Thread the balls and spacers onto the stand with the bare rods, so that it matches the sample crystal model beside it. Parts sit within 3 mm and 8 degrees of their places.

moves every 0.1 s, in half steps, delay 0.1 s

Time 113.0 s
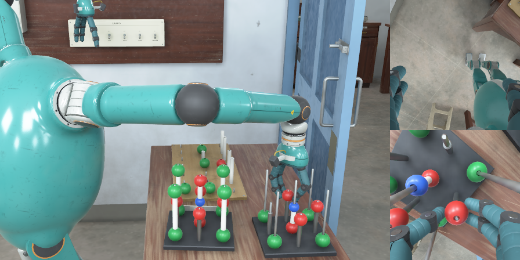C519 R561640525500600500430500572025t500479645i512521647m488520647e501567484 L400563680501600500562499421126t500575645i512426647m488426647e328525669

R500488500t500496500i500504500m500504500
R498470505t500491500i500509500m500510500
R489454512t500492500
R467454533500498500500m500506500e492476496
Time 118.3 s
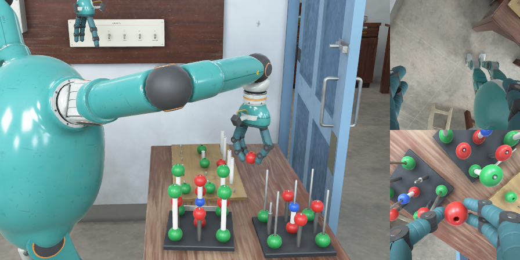C519 R537614526500600501424499565023t500479645i512519647m488520646e486554472 L399563680501600500562499421126t500575645i512426647m488426647e328524668

R548500419
R536500439497500499500
R522500460
R510500481
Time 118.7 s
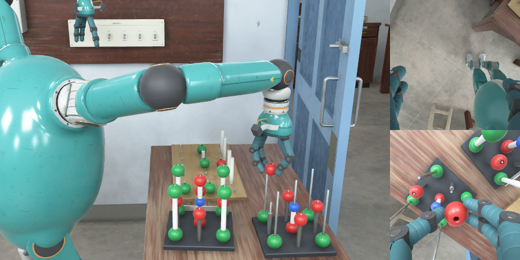C519 R547614510500600500424500565023t500479645i512519647m488520646e484554470 L400563680501600500562499421126t500575645i512426647m488426647e328524668

hold
hold
hold
R498532501
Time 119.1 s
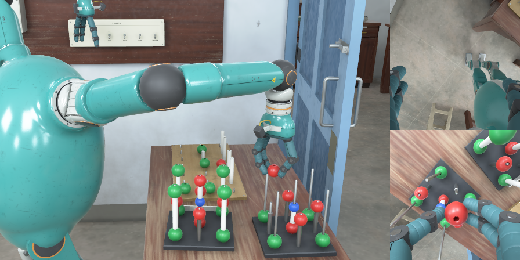C519 R547614509500600500424500565023t500479645i512519647m488520646e484554470 L399563680501600500562499421126t500575645i512426647m488426647e328524668

R498564501
R498576501
R498572501
R500554500
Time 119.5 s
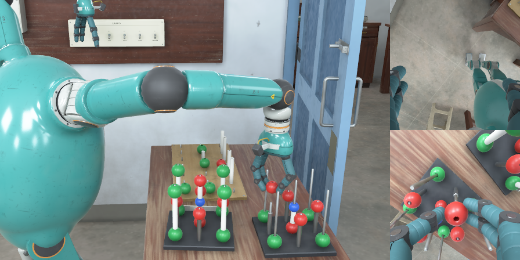C519 R547628509500600500424500565023t500479645i512519647m488520646e485555470 L400563680501600500562500421126t500575645i512426647m488426647e328524668

R500534500
R500528500
R500528500
R500524500
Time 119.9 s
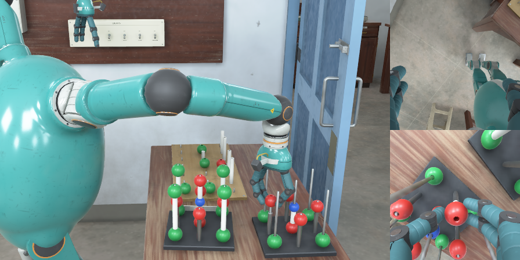C519 R547636509500600500424500565023t500479645i512519647m488520646e486556471 L399563680501600500562499421126t500575645i512426647m488426647e328524668

R500518500
R500510500
R500504500
hold
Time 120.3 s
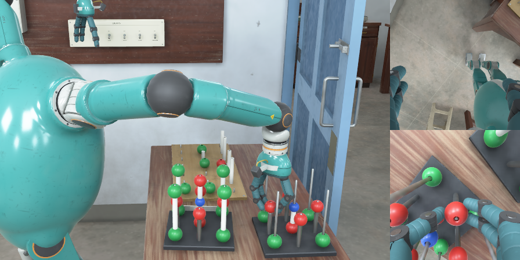C519 R547639509500600500424500565023t500479645i512519647m488520646e487557471 L399563680501600500562499421126t500575645i512426647m488426647e328524668

hold
R500502500t500506498i500495498m500495498
R500504500t500502500i500498500m500498500
Rt500499500i500501500m500501500
Rt500498500i500502500m500502500
R500496500t500497500i500504500m500504500
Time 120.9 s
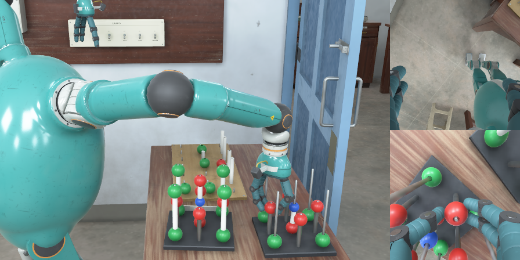C519 R547640509500600500424500565025t500478645i512520647m488521647e487558472 L399563680501600500562499421126t500575645i512426647m488426647e328524668

R500488500t500496500i500505500m500504500
R500470500t500496500i500505500m500504500
R499450503
R498426507
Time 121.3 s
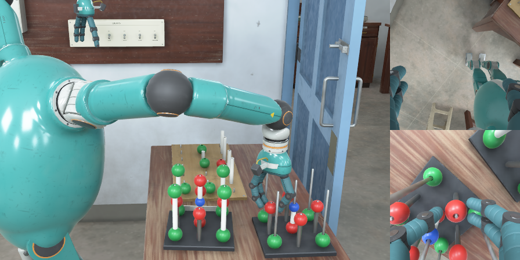C519 R547637509500600500424500565033t500474645i512524647m488525647e486557471 L400563680501600500562499421126t500575645i512426647m488426647e328524668

R496410518
R490416544
R484434567
R479462586
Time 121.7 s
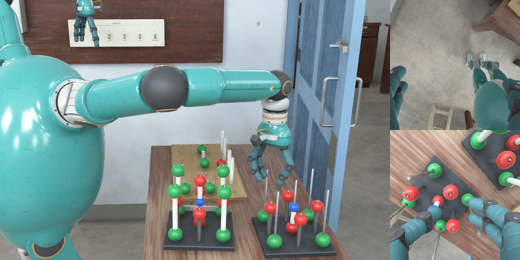C519 R546619514500600500424500565036t500473645i512526647m488526647e485554471 L399563680501600500562500421126t500575645i512426647m488426647e328524668

R477484597
R476496600
R476500600
R474508600
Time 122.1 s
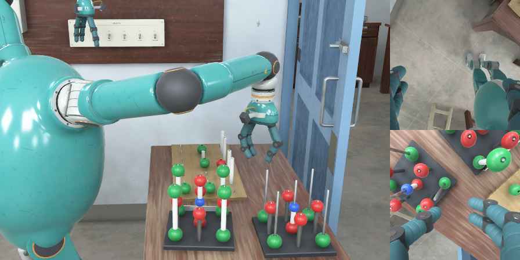C519 R541614534500600499424501565036t500473645i512526647m488526647e492557477 L400563680501600500562500421126t500575645i512426647m488426647e328524668

R474514600e545518554
R475524598e542516557
R476530595
R477540591503500501500
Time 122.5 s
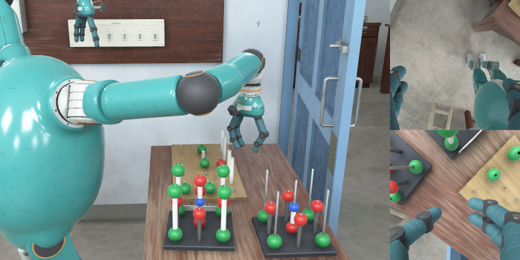C519 R535617556500600499424501565036t500473645i512526647m488526647e502562489 L399563680501600500562500421126t500575645i512426647m488426647e328524668

R479550586
R481552577
R483550565
R487540547
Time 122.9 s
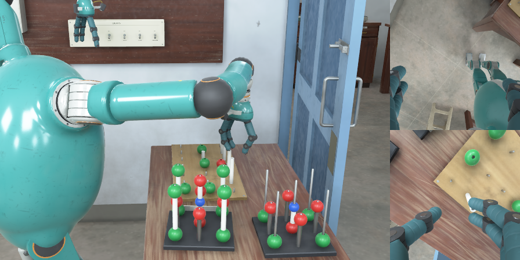C519 R530626575500600500424500565036t500473645i512526647m488526647e510569503 L400563680501600500562500421126t500575645i512426647m488426647e328524668

R492526531
R496512514
hold
hold
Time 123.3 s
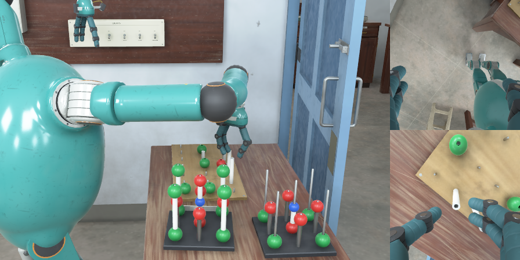C519 R528633582500600500424500565036t500473645i512526647m488526647e512573509 L399563680501600500562500421126t500575645i512426647m488426647e328524668

hold
hold
R500514500t500505500i500494500m500495500
R502526499
R502530499t500505500m500495500
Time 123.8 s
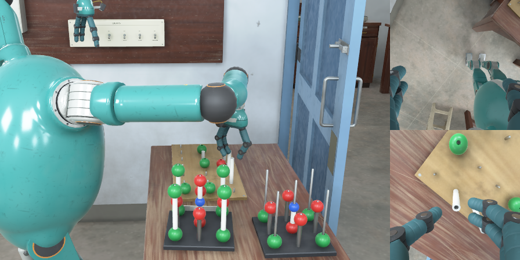C519 R528635582500600500424500565032t500475645i512524647m488525647e512573509 L399563680501600500562499421126t500575645i512426647m488426647e328524668

R500528500t500505500i500494500m500495500
R499524498t500505500i500494500m500495500
R500520500t500505500i500494500m500495500
R500516500t500505500i500494500m500495500
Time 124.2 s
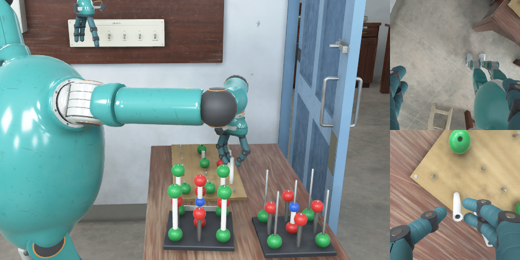C519 R528640582500600500424500565020t500481645i512517647m488519647e512576509 L400563680501600500562499421126t500575645i512426647m488426647e328524668

R500514500t500505500i500494500m500495500
Rt500505500i500494500m500495500
R500502500t500505500i500494500m500495500
Rt500505500i500494500m500495500
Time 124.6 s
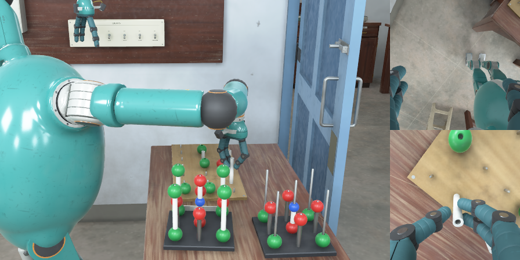C519 R528643582500600500424500565008t500487645i512511647m488513647e512577509 L400563680501600500562499421126t500575645i512426647m488426647e328524668

Rt500505500i500494499m500495500
Rt500499500m500497500
Rt500503498i500497498m500497498
Rt500506497i500497498m500495497
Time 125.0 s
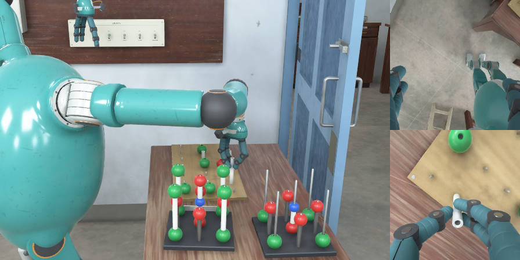C519 R528643582500600500424500565002t500489646i512506647m488510647e512577509 L399563680501600500562499421126t500575645i512426647m488426647e328524668

R500496500t500508497
R500476500
R503452497m500495498e499472496
R516438473t500505498m500494498
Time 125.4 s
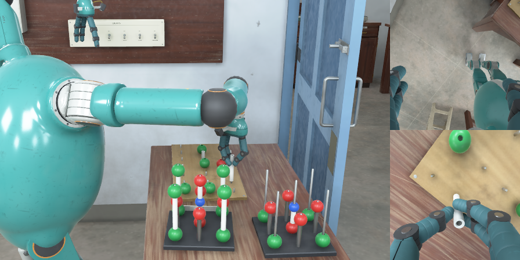C519 R529639582500600500424500565000t500491645i512505646m488511646e512576509 L400563680501600500562500421126t500575645i512426647m488426647e328524668

R530436447
R542440428
R547450418
R547454416
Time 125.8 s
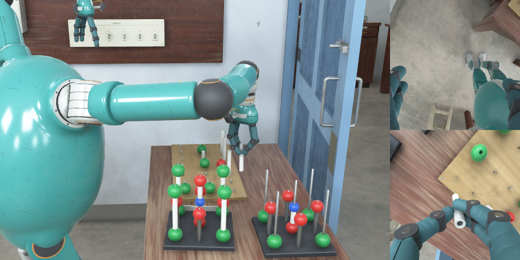C519 R536626569500600500424500565000t500491645i512505646m488511646e509569501 L399563680501600500562499421126t500575645i512426647m488426647e328524668

R547456416
R549454417
R549454417
R549456417i500497499m500495498
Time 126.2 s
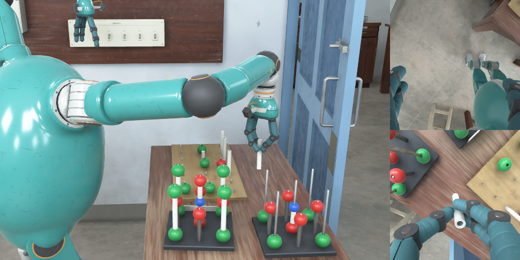C519 R546616551500600501424499565000t500491645i512505646m488510646e504564491 L399563680501600500562499421126t500575645i512426647m488426647e328524668

R548456415t500503499i500498500m500496499
R548458415e486482486
R548460415
R550466412497500499500
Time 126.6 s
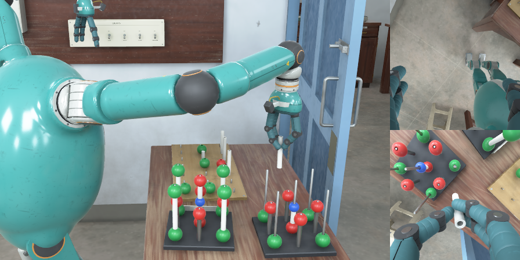C519 R557606532500600501424499565000t500491645i512504646m488511647e500560486 L399563680501600500562499421126t500575645i512426647m488426647e328524668

R551474410
R551480410t500504498i500499499m500495498
R551486410t500505498i500498499m500494498
R550492414
